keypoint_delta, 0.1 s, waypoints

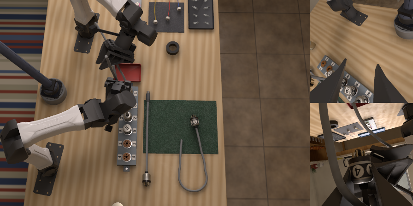R -122 1371 556, 16 47 87, -98 -2 19, 30. L -204 1377 660, -47 57 -67, -36 57 74, 45. Camera 2390, 0 94 35, 100 0 0

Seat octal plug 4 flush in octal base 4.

R500501501490499502509500497 L500500500
